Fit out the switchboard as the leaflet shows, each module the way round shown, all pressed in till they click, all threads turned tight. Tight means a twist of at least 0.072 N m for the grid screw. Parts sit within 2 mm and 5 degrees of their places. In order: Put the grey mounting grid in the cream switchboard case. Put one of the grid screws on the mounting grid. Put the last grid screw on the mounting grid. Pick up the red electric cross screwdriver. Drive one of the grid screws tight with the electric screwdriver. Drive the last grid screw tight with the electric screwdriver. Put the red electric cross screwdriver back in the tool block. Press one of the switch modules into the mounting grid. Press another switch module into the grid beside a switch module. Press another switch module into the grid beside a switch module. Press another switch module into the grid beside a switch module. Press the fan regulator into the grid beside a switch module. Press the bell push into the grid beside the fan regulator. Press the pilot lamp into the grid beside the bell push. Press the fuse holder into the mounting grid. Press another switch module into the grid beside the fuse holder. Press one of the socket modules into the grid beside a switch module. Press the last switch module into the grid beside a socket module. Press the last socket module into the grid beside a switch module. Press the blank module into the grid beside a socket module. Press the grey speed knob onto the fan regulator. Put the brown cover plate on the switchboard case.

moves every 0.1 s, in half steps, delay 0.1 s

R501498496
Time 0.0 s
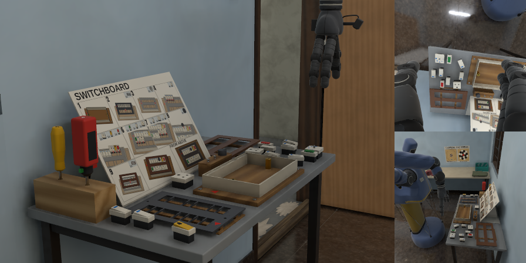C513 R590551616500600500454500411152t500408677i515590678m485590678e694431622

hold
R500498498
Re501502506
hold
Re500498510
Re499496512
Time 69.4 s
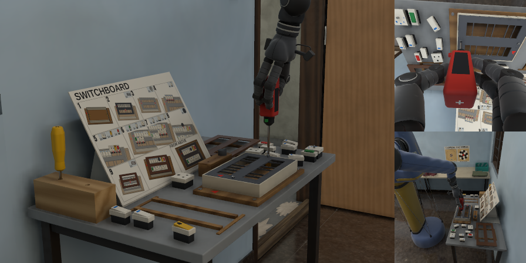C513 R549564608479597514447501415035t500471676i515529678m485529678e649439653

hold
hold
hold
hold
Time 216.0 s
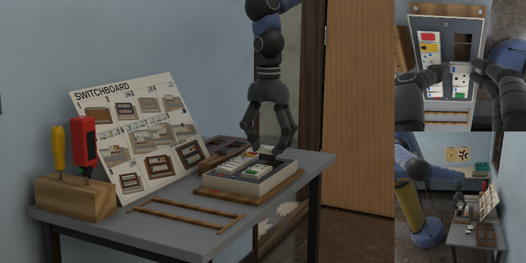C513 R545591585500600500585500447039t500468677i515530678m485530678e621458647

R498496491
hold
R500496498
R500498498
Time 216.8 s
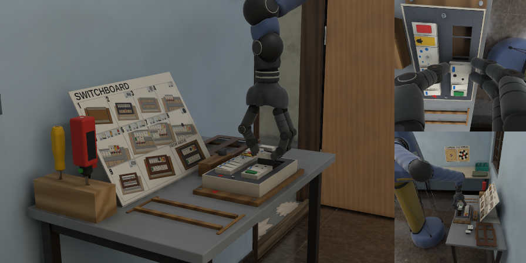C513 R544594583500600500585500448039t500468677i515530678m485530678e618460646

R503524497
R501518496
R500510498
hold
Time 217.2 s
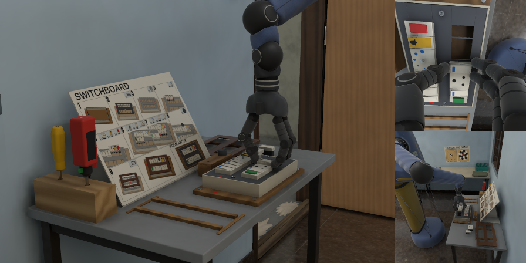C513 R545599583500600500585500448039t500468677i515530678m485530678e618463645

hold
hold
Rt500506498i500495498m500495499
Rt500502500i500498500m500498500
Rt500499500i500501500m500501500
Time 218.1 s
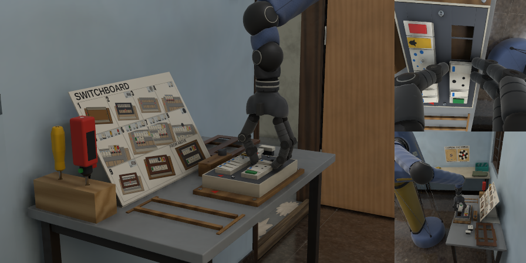C513 R545599584500600499585500448044t500466677i515532678m485532678e618463645

hold
hold
hold
R501494496
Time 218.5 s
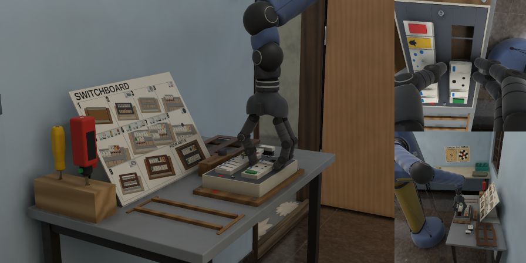C513 R545599583500600500585500448052t500462677i515537678m485537678e618463645

R501482496
R503470497500500498500
R513474489499500496500e498484501
R525484481496500493500
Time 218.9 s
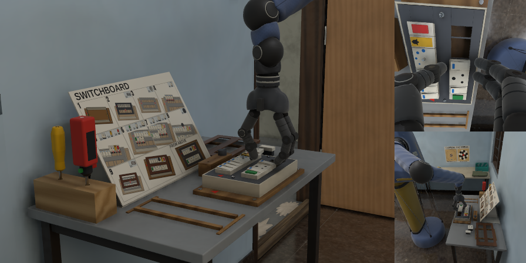C513 R545596583500600500585500448052t500462677i515537678m485537678e618462646

R532492477494500490500
R532498479494500490500
R520506484
R510512492
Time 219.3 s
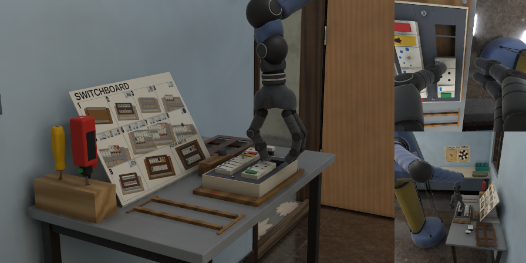C513 R552595579507600496585492448053t500462677i515537678m485537678e618461646

R503514497500500498500
R503518497
hold
Rt500498501
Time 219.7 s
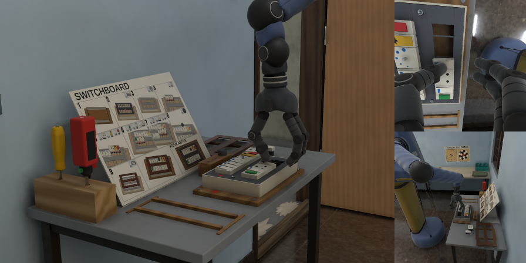C513 R552596579506600497585494448051t500463676i515537678m485537678e618462646

R505514497
Rt500497502
R505510497
R505490497
R504468501t500496502
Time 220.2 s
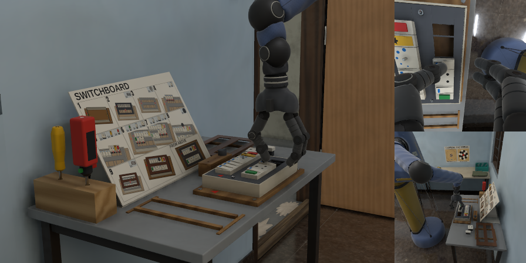C513 R552596579505600497585494448051t500463676i515537678m485537678e619462646

R497456514t500499501
R495460530500498498500t500501500e518468510
R493480556500496500500t500502499
R489500580501496502500
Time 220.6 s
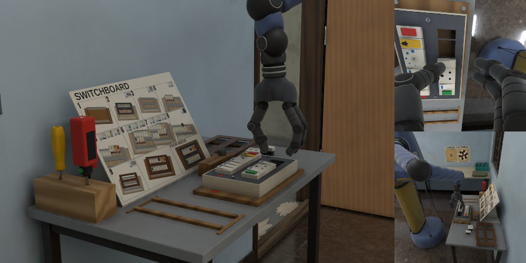C513 R552589582507600496585492448054t500460678i515537678m485537678e621457647

R486512593501494502500
R485512599503494505500
R486512602503494505500e533492508
R488512602503494505500
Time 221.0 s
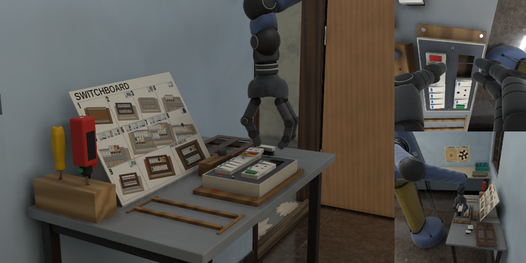C513 R548591602505600497587494452053t500462677i515537678m485537678e629456649

R484510601503494505500
R485510599503494505500
R485510597505494505500
R488510592505496505500
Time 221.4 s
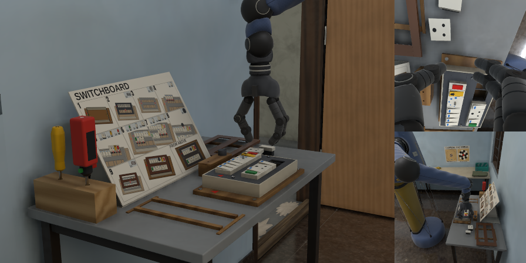C513 R545594625503600498590497456053t500462677i515537678m485537678e634455650

R490508569503496503500e500500500
R493504546e496498499
R497498520501498502500
R501496504
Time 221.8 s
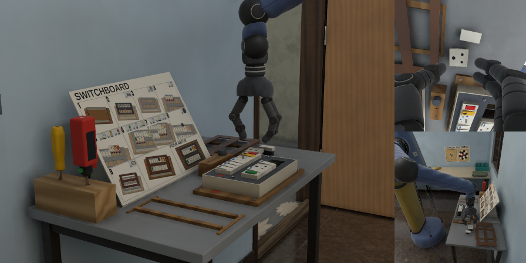C513 R543597640501600499591499459053t500462677i515537678m485537678e634455651

R501498496502500500500
hold
R500502498
R500520500
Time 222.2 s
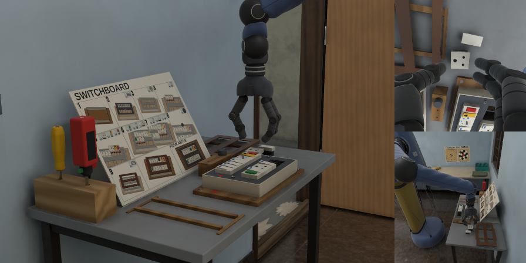C513 R542597642500600500591500459053t500462677i515537678m485537678e635455651

R502540500
R502544499
R502534499
R500516498
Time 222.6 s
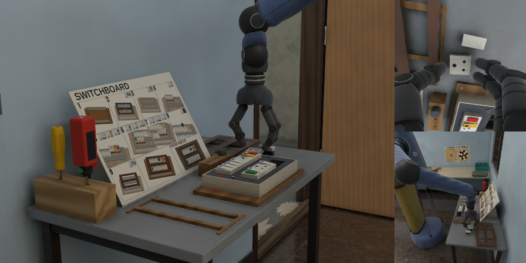C513 R543604642501600500591499459053t500462677i515537678m485537678e633459650

hold
hold
hold
hold
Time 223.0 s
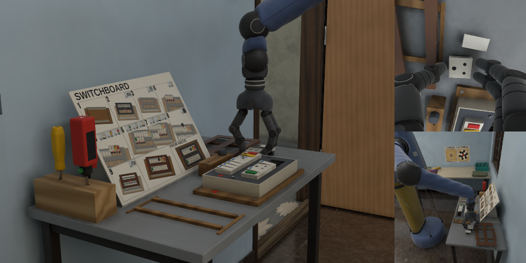C513 R543607642500600500591500459053t500462677i515537678m485537678e632460650

Rt500505500i500495500m500495500
hold
Rt500505500i500495500m500495500
Rt500505500i500495500m500495500
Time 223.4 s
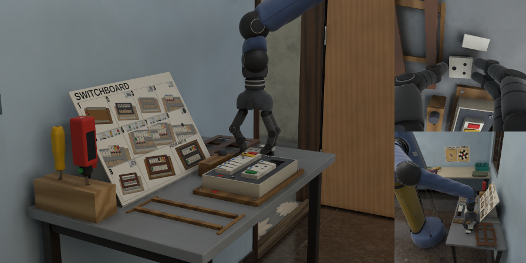C513 R542607642500600500591500459047t500465677i515534678m485534678e632460650

Rt500505500i500495500m500495500
Rt500501500i500499500m500499500
Rt500504499i500497499m500498499
Rt500507497i500495498m500495498
Rt500509497i500494498m500494498
Rt500508498
R501484494t500508498i500493499m500494499
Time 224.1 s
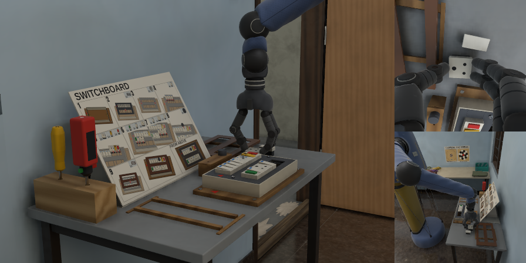C513 R542607642500600500591500459041t500468676i515531678m485531678e632460649

R502462490
R503450470500502500500
R508452440500504500500e505480503
R510458416500506500500
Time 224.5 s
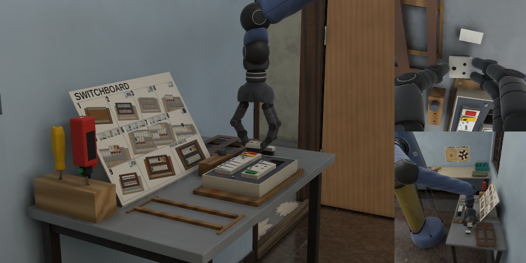C513 R543600638500600500591500458041t500468676i515531678m485531678e635457650

R511462402500506500500
R511466394500506498500
R511466394500508498500
R511464392498508500500e482494498
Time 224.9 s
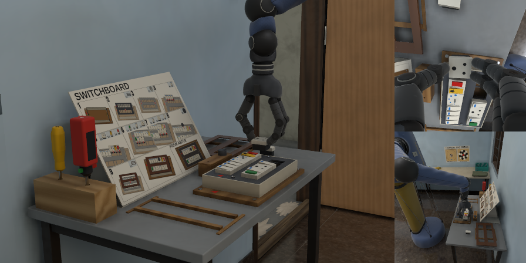C513 R545593620500600501589501454041t500468676i515531678m485531678e635455651

R513466394498508500500
R510474406499506498500
R510488424499504498500
R507508446498504500500
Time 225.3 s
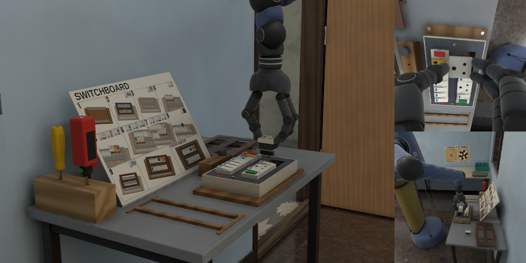C513 R548586596500600501586501449041t500468676i515531678m485531678e630454650

R505526472
R503526488
hold
R501500496
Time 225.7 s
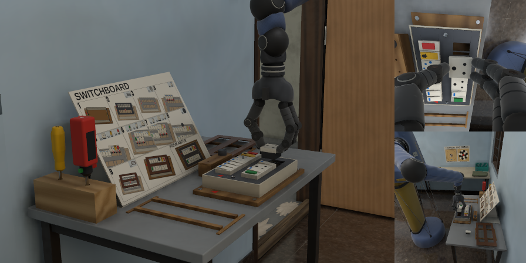C513 R549591591500600500585500448041t500468676i515531678m485531678e626458649

hold
hold
R500508498
R501518496
R501522496e493508496
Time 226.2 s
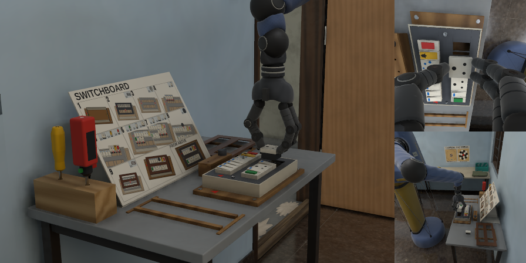C513 R549592590500600500585500448041t500468676i515531678m485531678e626458648

R500522498
R500522498
R503520497
R503516497
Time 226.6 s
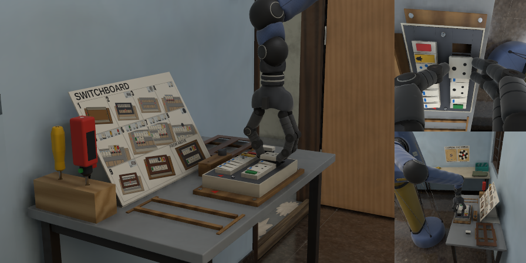C513 R549596590500600500585500448040t500468676i515531678m485531678e625460648

hold
hold
hold
Rt500504499i500497499m500497499
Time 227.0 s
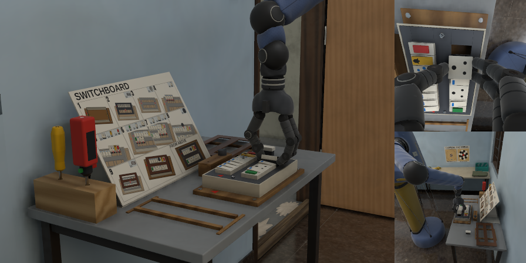C513 R549599591500600500585500448040t500468676i515531678m485531678e625461648

Rt500501500i500500501m500499500
Rt500498500i500502500m500501500
Rt500497500i500503500m500503500
Rt500496500i500504499m500504500
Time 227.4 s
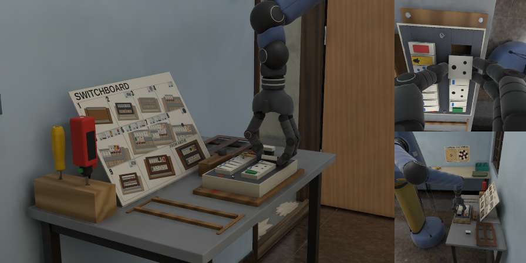C513 R549599590500600500585500448043t500467676i515532679m485532678e625461648

Rt500496500i500504500m500504500
Ri500504500
Ri500502500m500502500
R503488497500500498500
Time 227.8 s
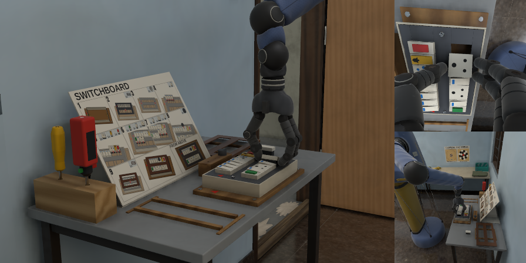C513 R549599590500600500585500448050t500463676i515536678m485535678e625461648

R505474495
R517472488497500495500
R536484478494500490500
R539498474495500488500
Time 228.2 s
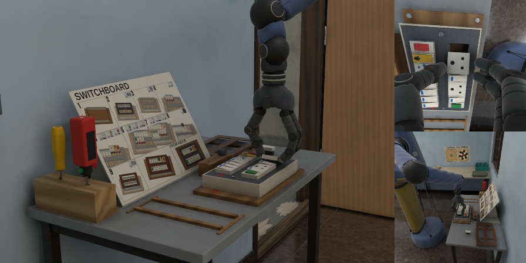C513 R551595589502600499585498448052t500462676i515537678m485537678e625460648

R532510479496500491500
R522522485t500512499
R515528487497498495500t500517499
R515530489496498493500t500520499
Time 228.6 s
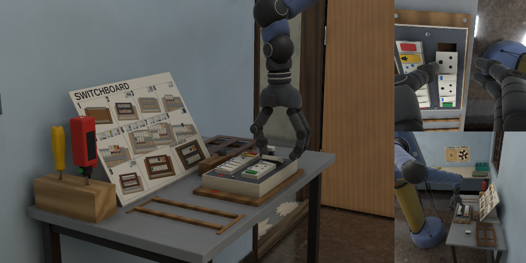C513 R555595587504600498585495447066t500448677i515537678m485537678e626460648

R515530489t500522499
Rt500524499
Rt500526498
Rt500528498
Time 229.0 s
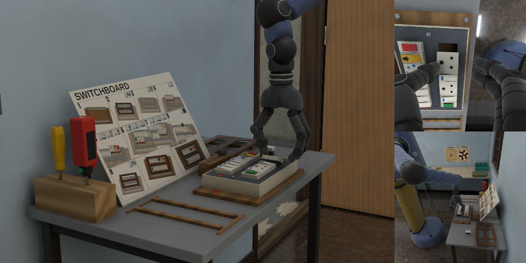C513 R555595587502600499585498447064t500450676i515537678m485537678e628461648

Rt500529498
Rt500530497
Rt500531496
Rt500532495
Rt500533495
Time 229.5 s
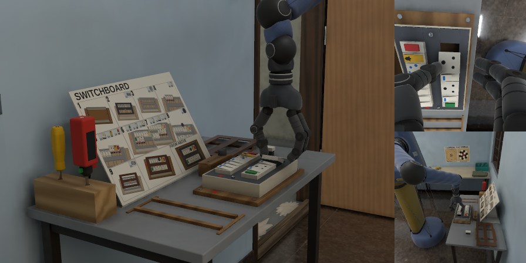C513 R554595587501600499584499446060t500454677i515537678m485537678e628461649

Rt500533494
hold
R521534482t500529494
R521536482
Rt500529494
hold
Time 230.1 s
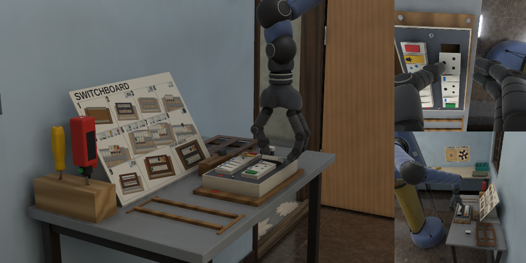C513 R554595588501600500584499446054t500460677i515537678m485537678e628461649

hold
R518526484493496488500
R513518487494498490500
R509510490496498493500e486500497
R506500491497498495500
